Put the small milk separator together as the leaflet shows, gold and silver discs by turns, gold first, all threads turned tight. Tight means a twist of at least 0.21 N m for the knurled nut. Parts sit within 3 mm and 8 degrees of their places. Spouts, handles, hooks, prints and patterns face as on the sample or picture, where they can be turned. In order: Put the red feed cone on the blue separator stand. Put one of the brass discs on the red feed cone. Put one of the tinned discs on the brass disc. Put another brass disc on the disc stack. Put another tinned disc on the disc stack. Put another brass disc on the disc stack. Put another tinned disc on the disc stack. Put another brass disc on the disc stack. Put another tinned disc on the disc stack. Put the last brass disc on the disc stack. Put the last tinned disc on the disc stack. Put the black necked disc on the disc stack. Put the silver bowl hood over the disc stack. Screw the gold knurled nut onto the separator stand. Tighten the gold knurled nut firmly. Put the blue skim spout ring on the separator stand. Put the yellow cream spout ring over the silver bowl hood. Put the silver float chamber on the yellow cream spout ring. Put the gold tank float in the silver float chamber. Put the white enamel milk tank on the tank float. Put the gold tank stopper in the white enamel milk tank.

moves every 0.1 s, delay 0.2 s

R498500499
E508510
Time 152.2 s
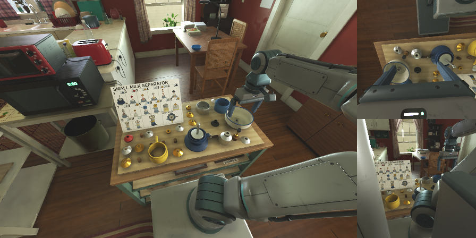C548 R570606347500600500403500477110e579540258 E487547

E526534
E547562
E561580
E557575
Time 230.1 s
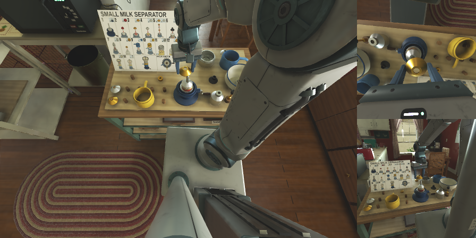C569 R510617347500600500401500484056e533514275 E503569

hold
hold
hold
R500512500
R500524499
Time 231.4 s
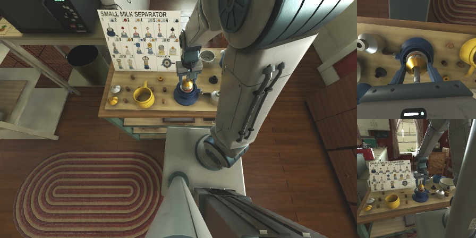C569 R512637347500600500401500484058e525517285 E503569

hold
R500500500
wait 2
R500484500
R497466500
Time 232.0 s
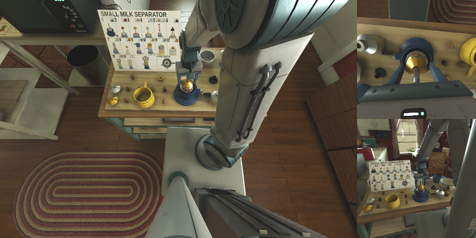C569 R512637347500600500401500485069e525517285 E503569

R490453501
R481452502
R467460503
R455471503500499500500
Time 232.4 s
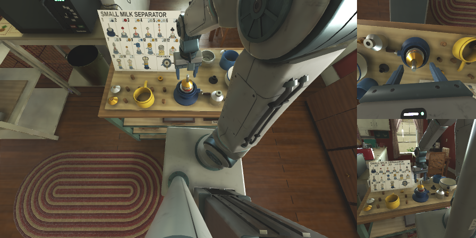C569 R506618347500600500401500485069e531514276 E503569

R446485505
R443496505
R443505505
R444510504
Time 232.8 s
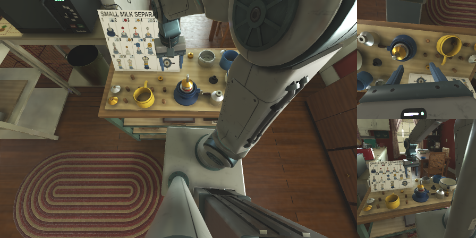C569 R484612349500600500401500484069e525515279 E503569

R445515504
R445518504
R446520505501499500500
R447522504e461521514
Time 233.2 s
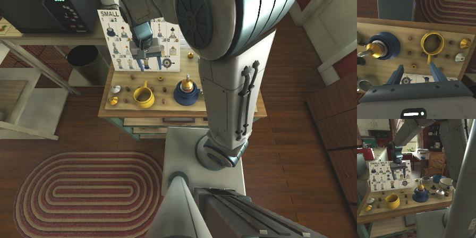C569 R463618350500600499401500484069e511521287 E503569

R448524504e460523514
R449526504e462526514
R450527505e463529515
R450529505500499501500
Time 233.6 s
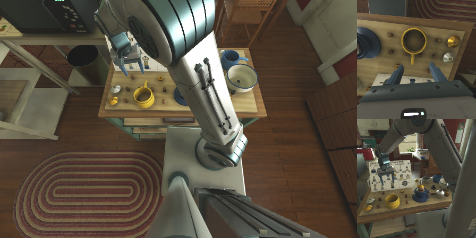C569 R439629352501600500401501483069e494530293 E503569

R451530504
R452532504
R453533504
R456534503
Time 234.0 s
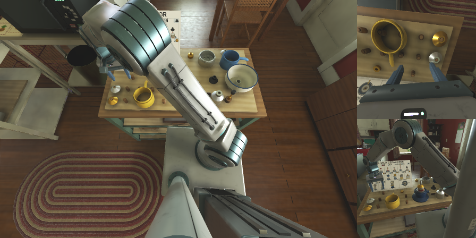C569 R421640354500600499402500482069e479545299 E503569

R466531502
R478526502
R489514502
R496505501
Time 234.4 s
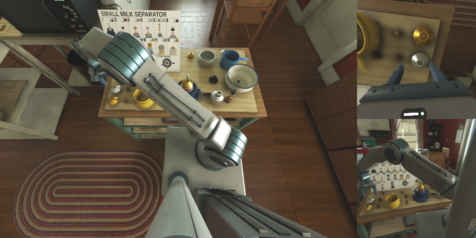C569 R406653354500600499402500482069e469560303 E503569

hold
hold
hold
hold
hold
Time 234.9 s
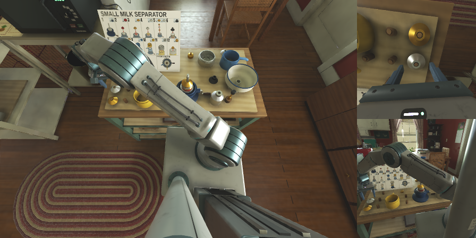C569 R405654355500600500402500482069e468562303 E503569

R501508500
R501516499500499500500
R501519499
R501515499
R501510500
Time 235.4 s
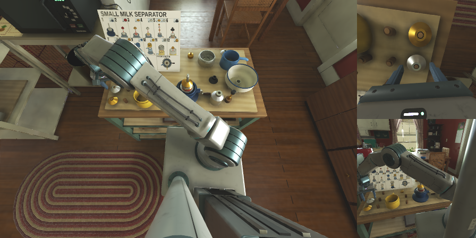C569 R405659354500600500402500482069e468564304 E503569

R500505500
hold
hold
R500500500501500500483
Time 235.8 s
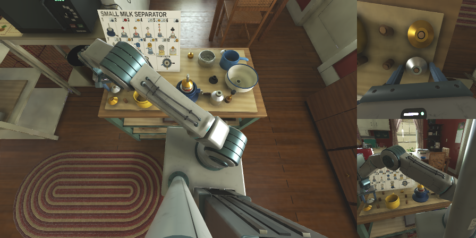C569 R405662354500600500402500482069e467565304 E503569

hold
R500500500500500500500
hold
hold
R501500499500500500496
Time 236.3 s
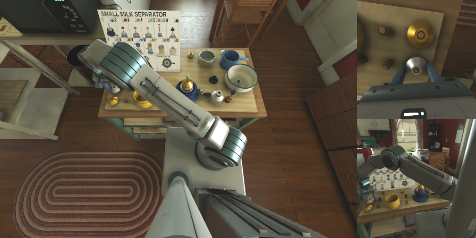C569 R405662354500600500402500482056e467565304 E503569

hold
hold
hold
R501485500
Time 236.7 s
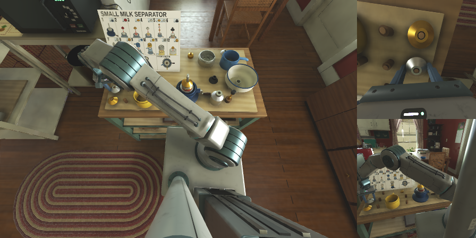C569 R405662354500600500402500482056e467565304 E503569

R504470500
R518460499
R534461498
R545463497
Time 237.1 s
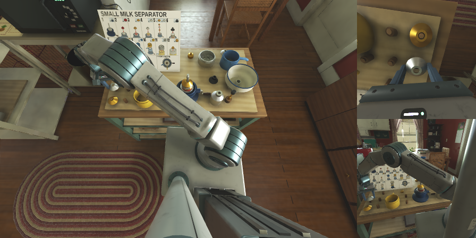C569 R408653354500600500402500482056e471558302 E503569

R549467496
R551472496499501499500
R553475496e533465486
R555477496e534468485
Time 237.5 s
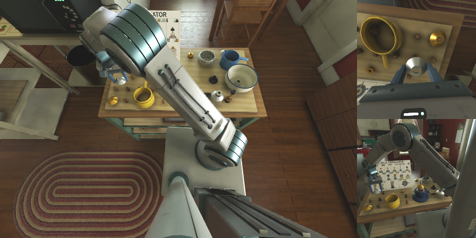C569 R428639353500600500402500482056e484540298 E503569

R554478495500500500500e535471485
R555479496
R555479496500501500500
R556481496
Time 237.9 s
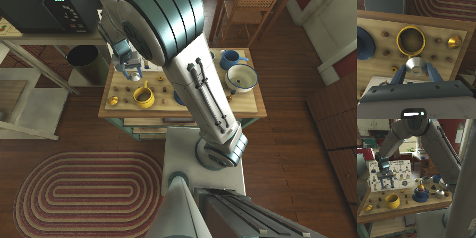C569 R453628351499600500402500483056e499527291 E503569

R555482496
R556483496499500499500
R556484496
R557486495
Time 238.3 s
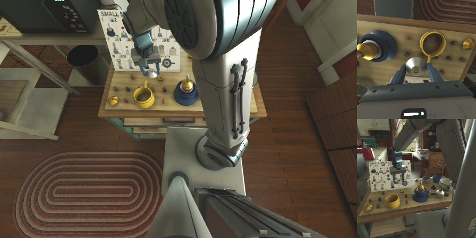C569 R477621350500600500401500483056e515519285 E503569

R557487496500501500500
R557490496
R555493496
R544501496
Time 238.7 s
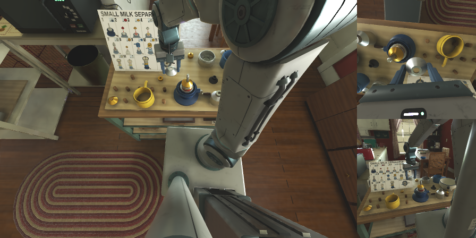C569 R497616348499600500401499484056e529514277 E503569

R531506497
R516506499
hold
hold
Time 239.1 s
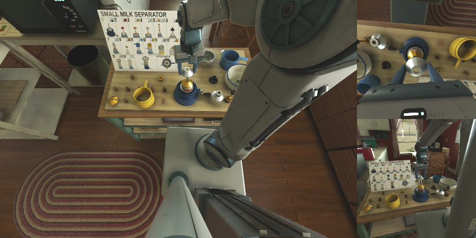C569 R512618347500600500401500484056e534513274 E503569

hold
R500500500
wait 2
R500512500
R500523500
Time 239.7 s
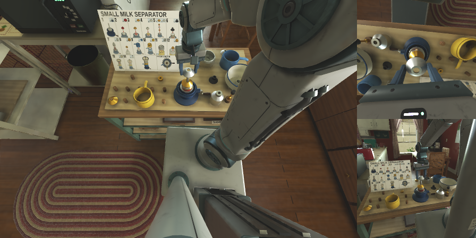C569 R512618347500600500401500484056e534513274 E503569

R499530500
R500529500
R500527500
R500524500
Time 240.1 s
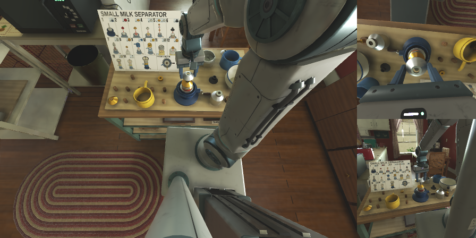C569 R512627347500600500401500484056e529515280 E503569

R500516500
R500507500500500500513
hold
R500500500
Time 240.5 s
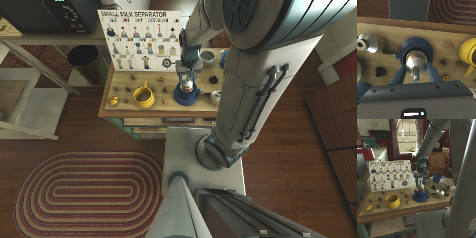C569 R512636347500600500401500484056e526516284 E503569

hold
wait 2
R500483500
R498466500
R490453499
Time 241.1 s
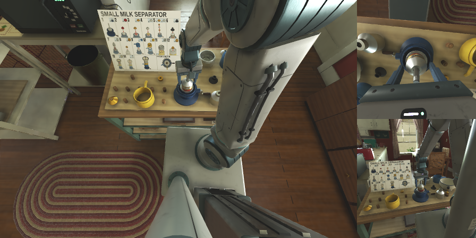C569 R512634347500600500401500484069e527516283 E503569

R480452498
R465460496
R454471494
R446486494
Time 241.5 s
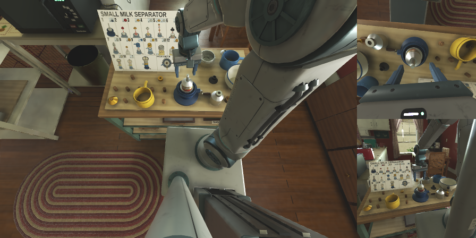C569 R506616347500600500401500484069e533514274 E503569

R443497494
R443506494e471506511
R443511494
R444515494
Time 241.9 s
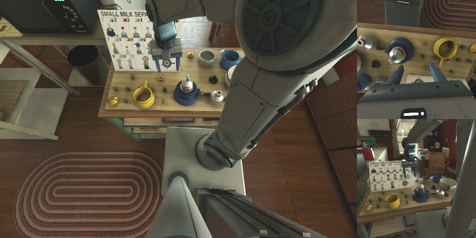C569 R483611344500600500401500484069e525515277 E503569

R446518494
R447521494
R446523494
R447525495
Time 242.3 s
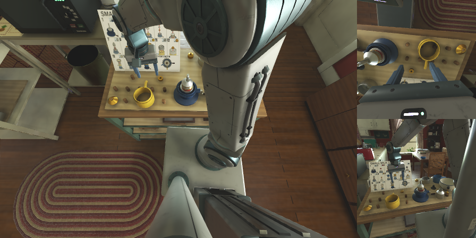C569 R460618341500600500401500484069e510520283 E503569

R448526494
R450527494501500500500
R451528494
R451530495
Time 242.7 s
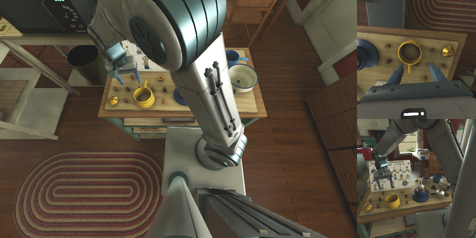C569 R438629338500600499401500484069e494529288 E503569

R452532495
R453534495
R456535495
R466532496
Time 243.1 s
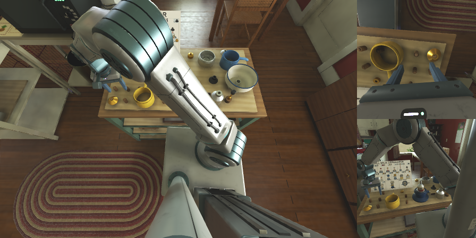C569 R418642336501600500401501484069e478542291 E503569

R478526497
R490515499
hold
hold
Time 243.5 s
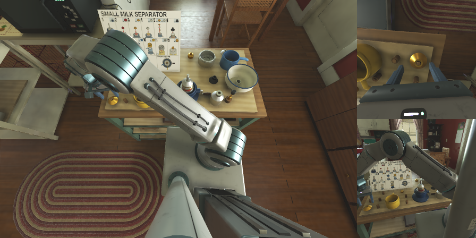C569 R405654334501600500401501484069e470552293 E503569

R500499500
hold
hold
hold
R501508500
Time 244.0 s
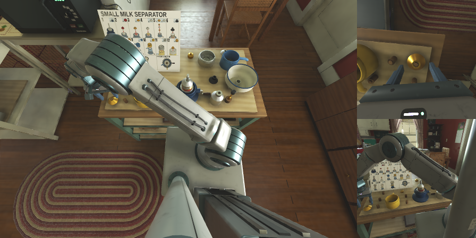C569 R405655334500600500401500484069e470552293 E503569

R501516500
R500519499
R500515499
R500509500
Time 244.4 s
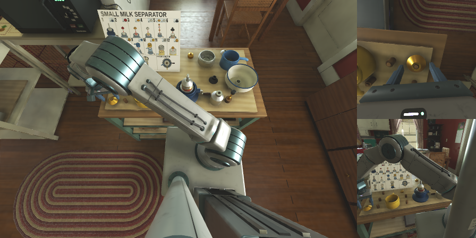C569 R405661334500600500401500484069e468555294 E503569

R501505500
hold
hold
R500500500500499500483
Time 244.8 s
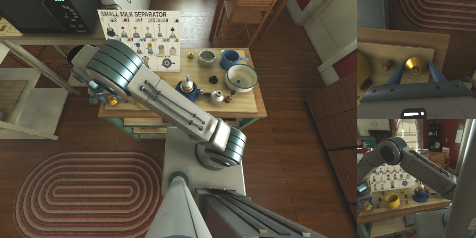C569 R405663334500600500401500484069e467556294 E503569

hold
hold
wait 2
R500500500500500501495
hold
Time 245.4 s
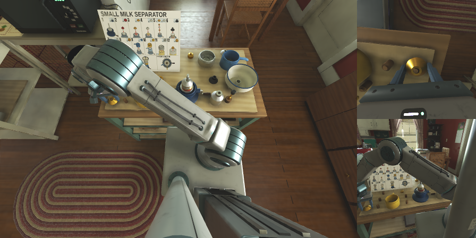C569 R405663334500600500401500483056e467556294 E503569

hold
R501485501e502493494
R505470501e508484492
R518460502
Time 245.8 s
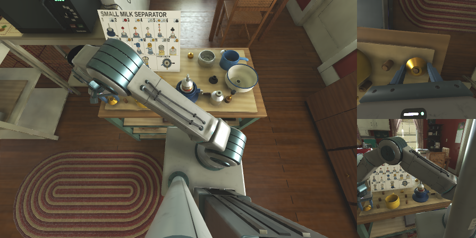C569 R405661334500600500401500483056e468555294 E503569

R534460504
R545463505
R550468505500501499500
R552473506
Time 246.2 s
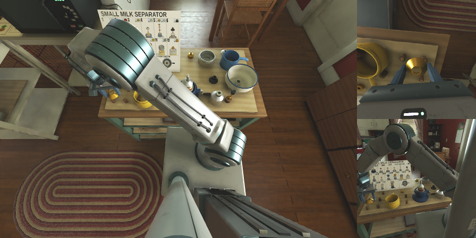C569 R419643336499600500401499483056e479541291 E503569

R554475506
R555476506
R555478506
R555479507
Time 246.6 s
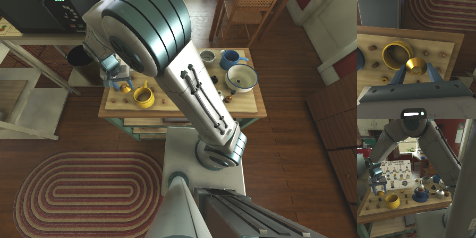C569 R439634338499600501401500484056e495528288 E503569

R555480507
R556481506499500500500
R556482506
R556483506
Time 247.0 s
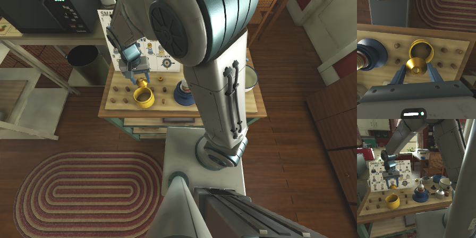C569 R462625341499600500401499484056e511520284 E503569

R556484506
R557486506
R557488507
R557490507
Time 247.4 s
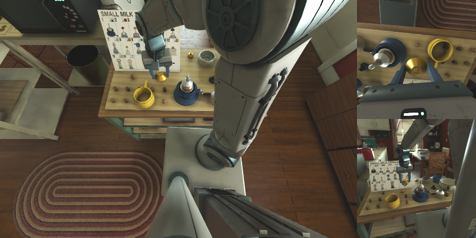C569 R485619344499600500401499484056e525515278 E503569

R555493506
R545500504
R532507503
R516507502
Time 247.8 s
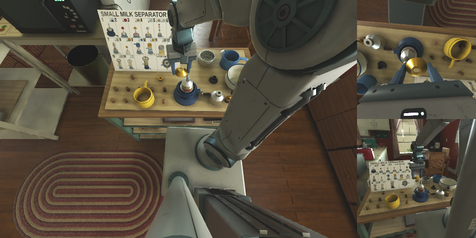C569 R507616346499600500401499484056e533513274 E503569

hold
hold
hold
hold
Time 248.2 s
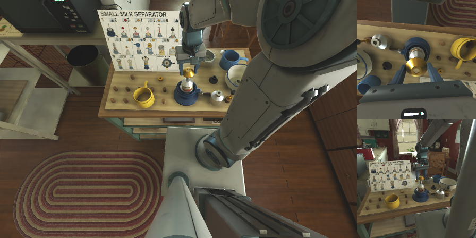C569 R512618347500600500401500484056e534513275 E503569

R500511500
R500522500
R500528500
R500526500500501500500
R501525499
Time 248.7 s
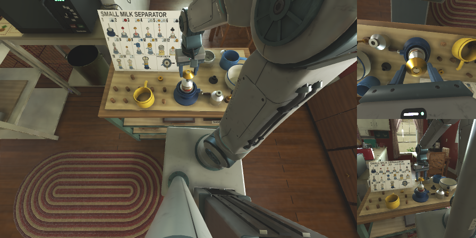C569 R512624347500600500401500484056e531514278 E503569

R500522500
R500515500
R500507500500500500513
hold
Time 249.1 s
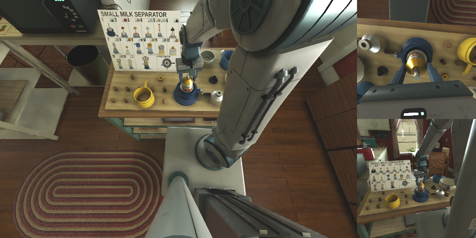C569 R512634347500600500401500485056e527516284 E503569

hold
hold
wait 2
R500485500
R501469502
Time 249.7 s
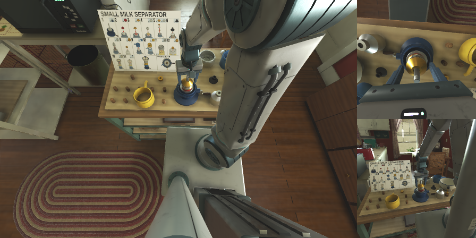C569 R512635347500600500401500485069e527516284 E503569

R506456507
R512454514
R520460524
R527470532
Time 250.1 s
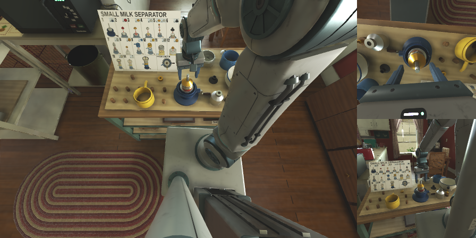C569 R514619350500600500401500485069e533514277 E503569

R532483538
R534493541e487508529
R535502541
R534508541
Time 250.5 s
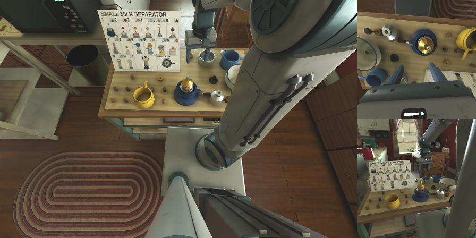C569 R525610362500600500401500485069e531516284 E503569

R535513541
R535516541
R533518540
R533520539
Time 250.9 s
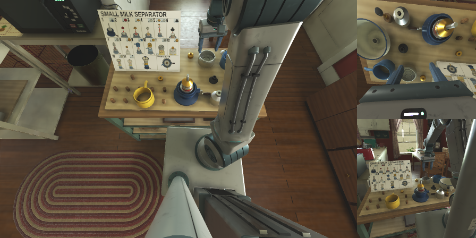C569 R541615382500600500401500485069e528522301 E503569

R532522538
R532524538
R531525537
R531526537
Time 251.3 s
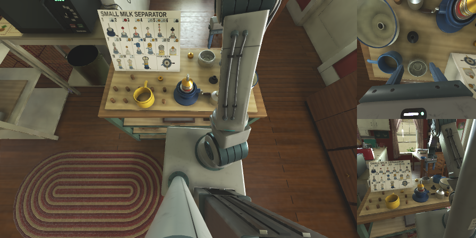C569 R554624398500600500401500485069e531533319 E503569

R531527537
R530528536
R529529535
R529531535
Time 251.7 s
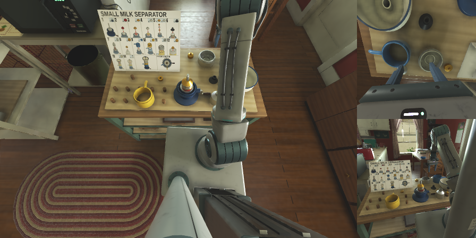C569 R567635413500600500401500485069e539548335 E503569

R528533534
R526534532
R520530524
R513525515
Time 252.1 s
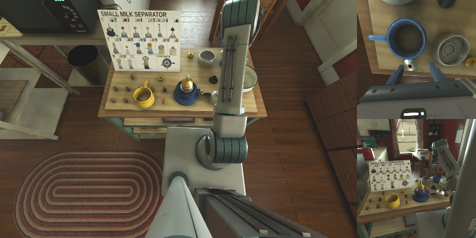C569 R578647425500600500401499485069e549568347 E503569

R506514508
R501505503
hold
hold
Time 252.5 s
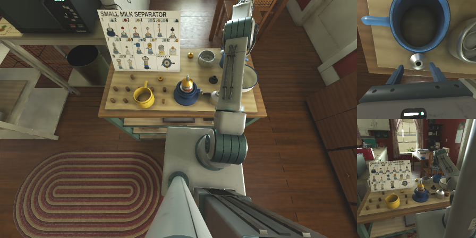C569 R583656431500600500401500485069e553577350 E503569

hold
hold
R497509499
R495519499
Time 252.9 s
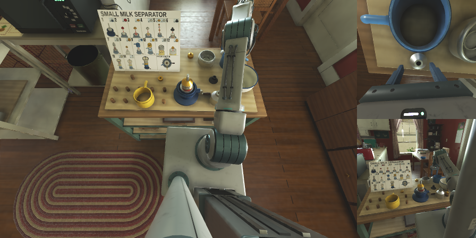C569 R582656431500600500401500485069e553577350 E503569

R495523499
R498519499
R500512500500500499500
R500506500
